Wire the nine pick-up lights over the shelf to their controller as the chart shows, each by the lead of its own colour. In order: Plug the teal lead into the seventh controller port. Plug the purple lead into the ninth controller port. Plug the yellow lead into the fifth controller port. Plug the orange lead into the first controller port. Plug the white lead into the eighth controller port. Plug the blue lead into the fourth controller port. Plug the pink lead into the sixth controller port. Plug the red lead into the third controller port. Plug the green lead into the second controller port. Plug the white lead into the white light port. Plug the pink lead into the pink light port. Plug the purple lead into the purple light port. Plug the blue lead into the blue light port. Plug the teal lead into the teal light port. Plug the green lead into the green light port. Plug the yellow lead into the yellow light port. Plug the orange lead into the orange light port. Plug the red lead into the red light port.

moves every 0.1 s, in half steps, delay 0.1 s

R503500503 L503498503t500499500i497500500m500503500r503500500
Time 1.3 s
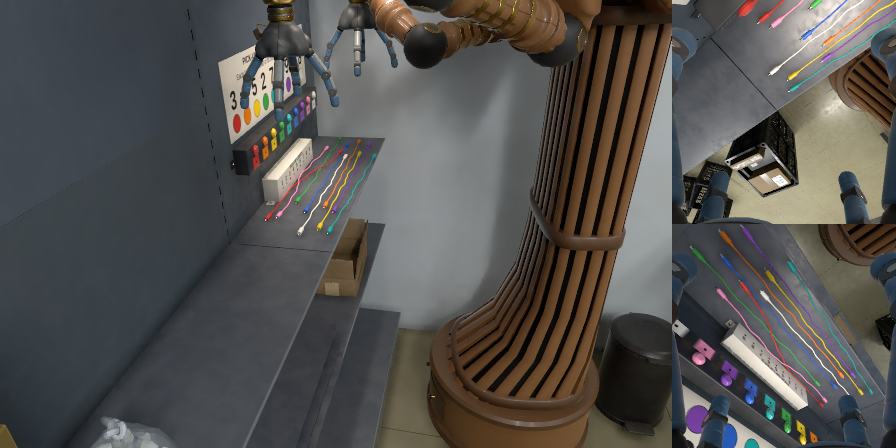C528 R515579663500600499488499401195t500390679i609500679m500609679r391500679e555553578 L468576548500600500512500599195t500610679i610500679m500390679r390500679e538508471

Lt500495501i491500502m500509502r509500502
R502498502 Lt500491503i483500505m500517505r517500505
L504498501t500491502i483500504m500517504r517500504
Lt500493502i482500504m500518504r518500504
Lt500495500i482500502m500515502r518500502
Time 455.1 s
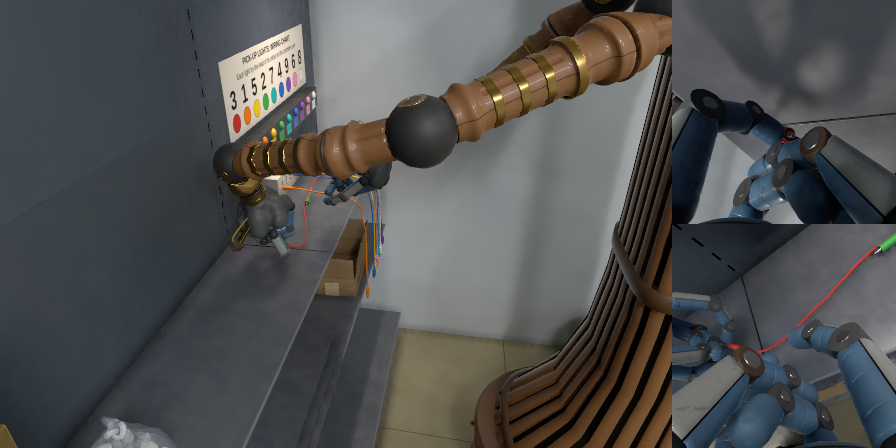C528 R488633532423563509563577506000t500527638i520500680m500477590r480500679e595606616 L461653507525591533408533481000t500471637i513500657m500523589r486500658e530559432

R473554431488464507500m500500502 L503496490500516500500
R475550439488466507500 L504498494500510500500
R478544446489468504500 L504498499
R483534459491474503500 L503498501498500501500
R490522474492482503500
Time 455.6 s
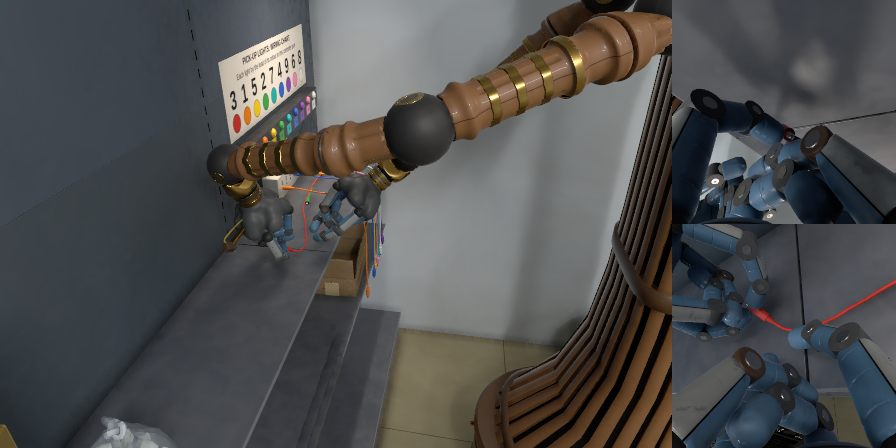C528 R480647513421559481556581517000t500527638i520500680m500477590r480500679e593605614 L461653505529591531406533491000t500471637i513499657m500523588r486500658e530560435

R498510488
hold
R504498505498498501500 L504496501
hold
hold
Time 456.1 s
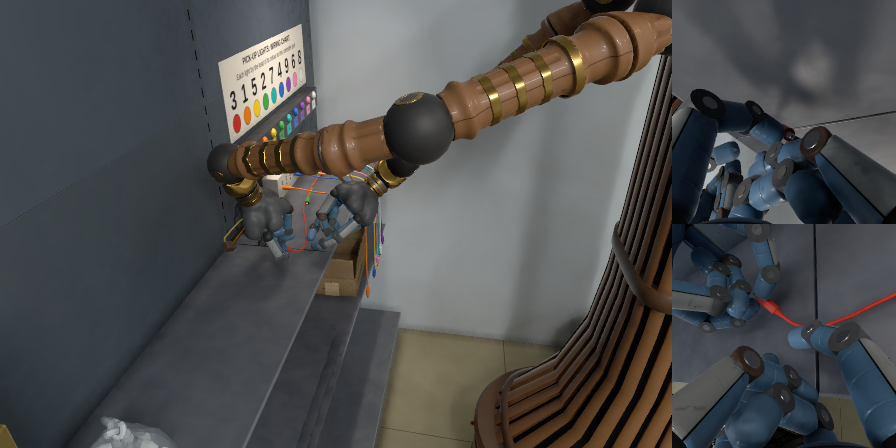C528 R479650510422558475555582518000t500527638i520500680m500477589r480500679e593605614 L461653505529591530406533491000t500471637i513499657m500523589r486500658e530559435

hold
hold
R501498504 L505498502
L506498504
R501498504
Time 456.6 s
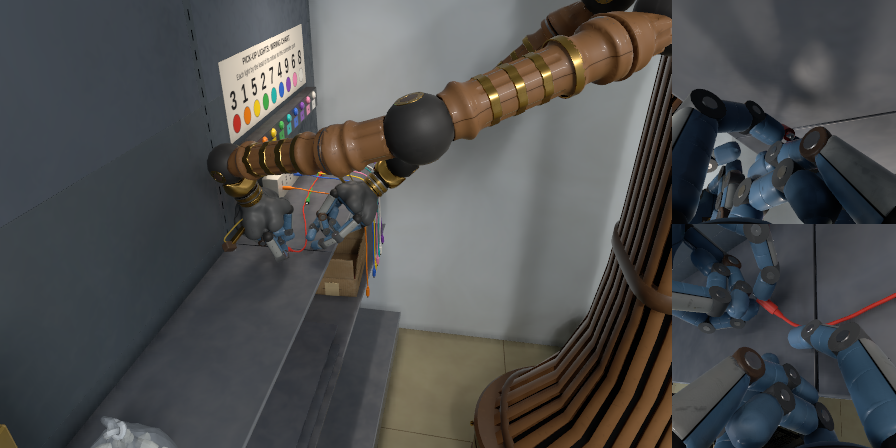C528 R479650511422558474555582518000t500527638i520500680m500477590r480500679e593605614 L461653505529591530406533491000t500471637i513499657m500523589r486500658e530559435

hold
hold
hold
R492500503499494504500t500508484m500501513
R480504503498486507500e494490507
R472506504496482508500t500507486
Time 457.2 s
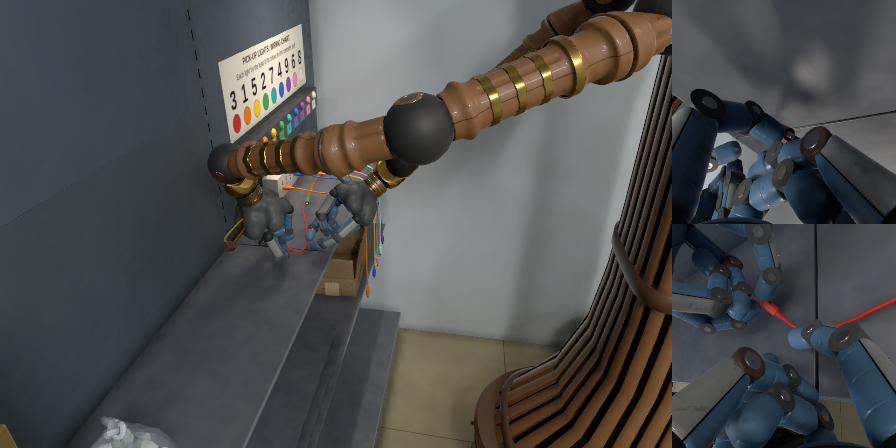C528 R478650511422557473553582519000t500527637i520500680m500477591r480500679e593605615 L461653505529591530406533491000t500471637i513499657m500523589r486500658e530559435

R467508503495480508500t500506487
R463512499495480508500
R466514493496484506500t500506486
R475512490t500506485
R484510491
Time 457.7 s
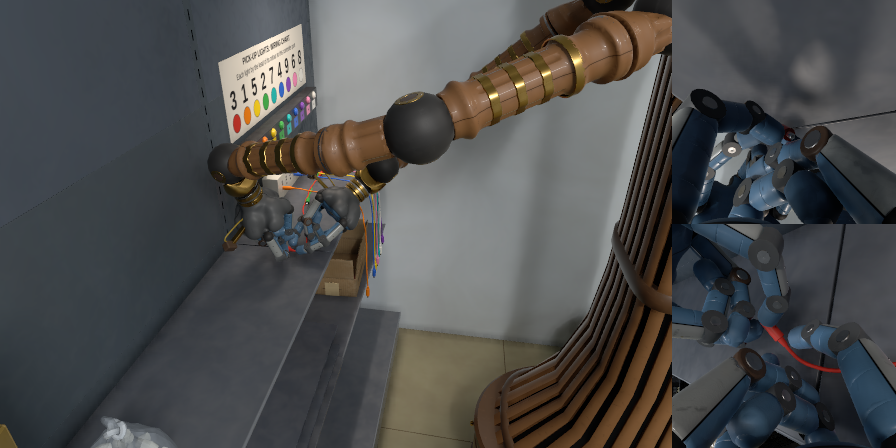C528 R467653510424550459544586524000t500528637i520500680m500477591r480500679e589600617 L461653505529591530406533491000t500471637i513499657m500523588r486500658e530559435

R493504494m500501512
hold
hold
Rt500507486m500501512
hold
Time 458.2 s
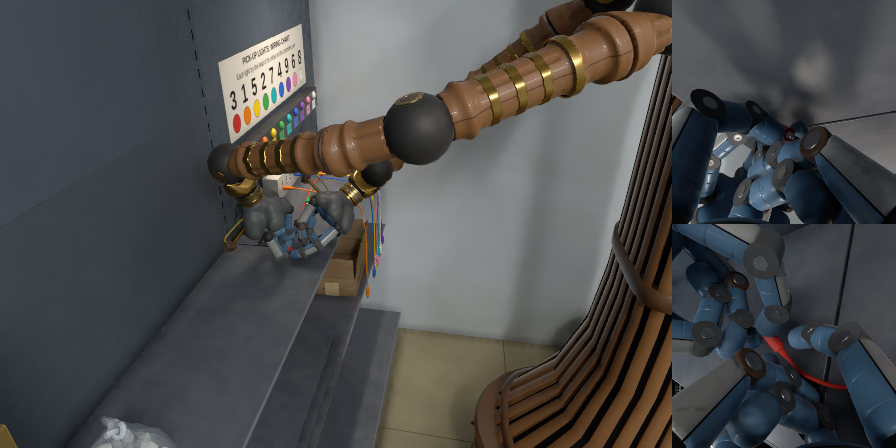C528 R465655509424550458544587524000t500528636i520500680m500476591r480500679e587599614 L461653505529591530406533491000t500471637i513499657m500523589r486500658e530559435

hold
Ri491500498r508500499
hold
Ri490500497r509500497
Ri489500495r511500495
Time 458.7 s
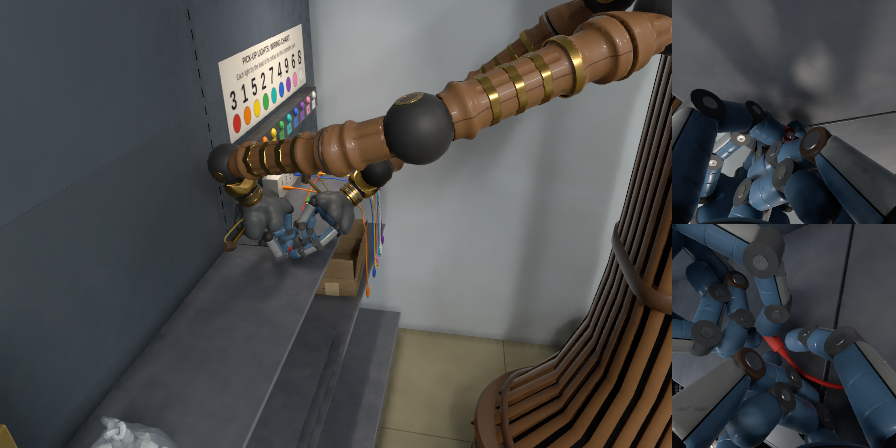C528 R465655509424550458544587524000t500528637i514500679m500476591r485500679e587599614 L461653505529591530406533491000t500471637i513499657m500523589r486500658e530559435

Ri489501495r512500495
Ri488500494
Rt500506487i488500494r512501494
Ri486500492r515500491
Rt500506486i485499491
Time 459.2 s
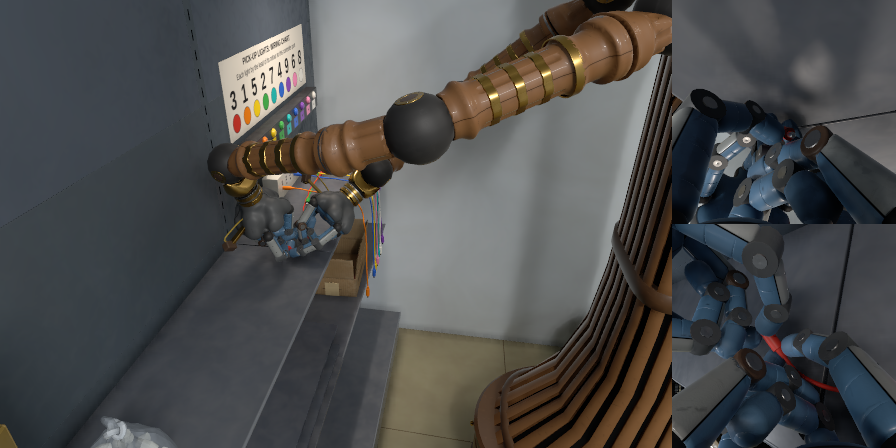C528 R465655509424550458544587524000t500528637i509500678m500476592r489500678e587599614 L461653505529591530406533491000t500471637i513500657m500523589r486500658e530559435

Rt500506485
hold
hold
Rt500506488i507500501m500501512r493500501
hold
Rt500507487i507500501r493500501
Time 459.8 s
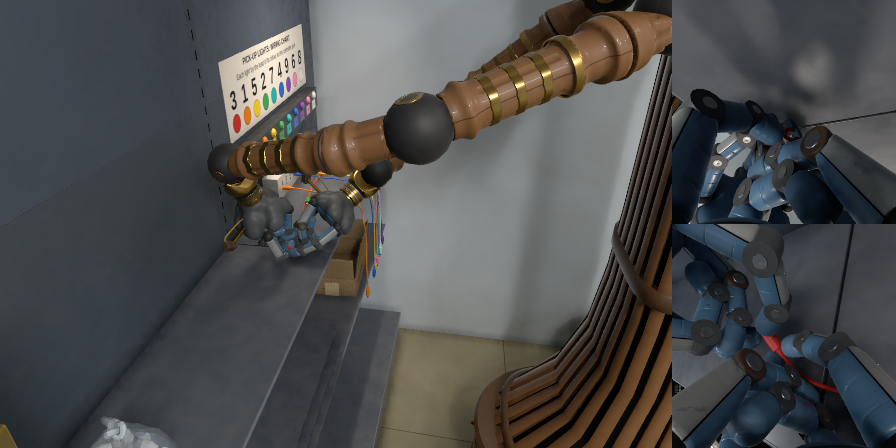C528 R465655509424550458544587524000t500528637i511501677m500476592r487500678e587599614 L461653505529591530406533491000t500471637i513500657m500523588r486500658e530559435

Rt500507485i507500500r495500500
Ri503500500r499500500
hold
Rt500506488r501500500
Ri499500501
hold
Rt500506488
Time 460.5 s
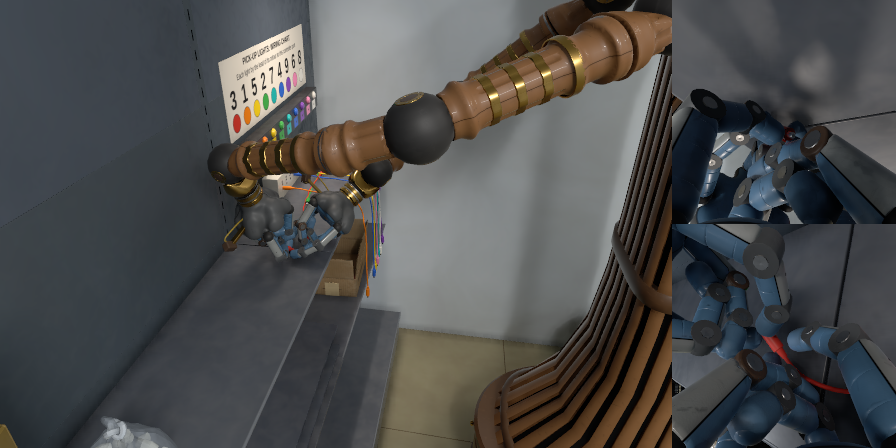C528 R465655509424550458544587524000t500528637i518501679m500476592r482500679e587599614 L461653505529591530406533491000t500471637i513500657m500523588r486500658e530559435

hold
hold
R503496503
R505494502t500506487
Rt500506486
Rt500506485
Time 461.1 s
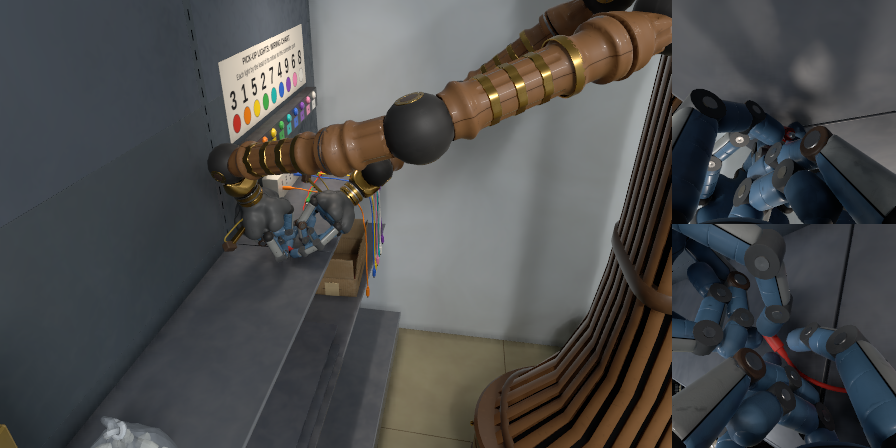C528 R465654509424550458544587524000t500528637i517501679m500476592r482500679e587599615 L461653505529591530406533491000t500471637i513500657m500523588r486500658e530559435

hold
hold
Ri492499498r507500499
Ri490499497r509500498
Rt500507486i490500496r510500497
Ri489500495r511500495
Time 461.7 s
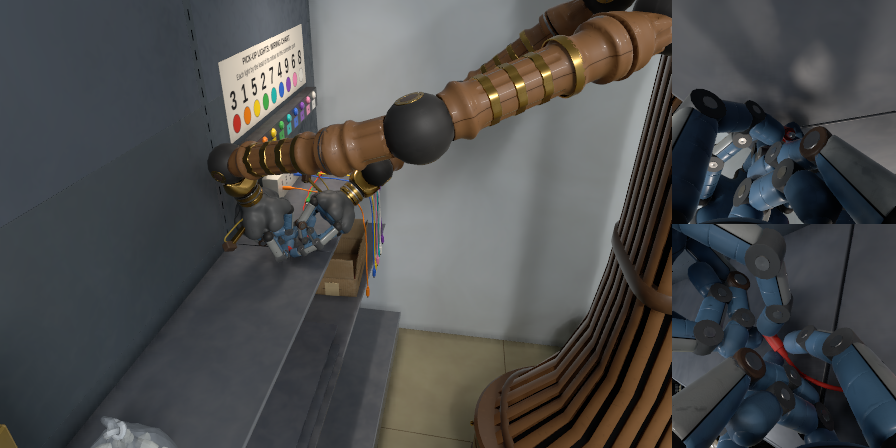C528 R465654509424550458544587524000t500527636i512500678m500476592r487500678e587599615 L461653505529591530406533491000t500471637i513500657m500523589r486500658e530559435

Ri488500494r512499494
Ri487500493
Ri485500491
hold
Rt500506488
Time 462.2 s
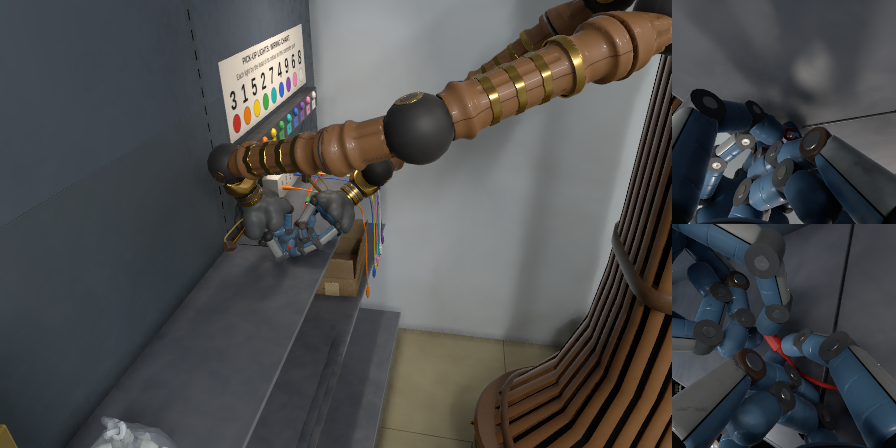C528 R465654509424550458544587524000t500527636i510500678m500476592r488500679e587599615 L461653505529591530406533491000t500471637i513500657m500523589r486500658e530559435

Ri485499491
hold
hold
hold
hold
